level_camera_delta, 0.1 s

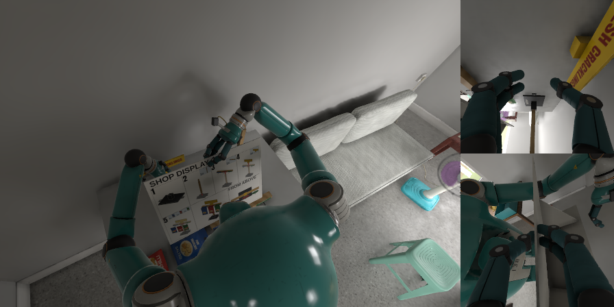R -15 580 377, -53 53 -66, -43 51 75, 0, tips 0 -7 145, 12 6 146, -12 8 146. L -198 849 463, 37 90 22, -49 -1 87, 41, tips 0 30 145, 12 -28 146, -12 -29 147. Base. Camera 968, 7 81 58, 100 -9 0

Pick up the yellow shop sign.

R501499500500500500500t500526482i500480490m500474486 L496498501500500499501t500500500i500500500m500500500 B500500500
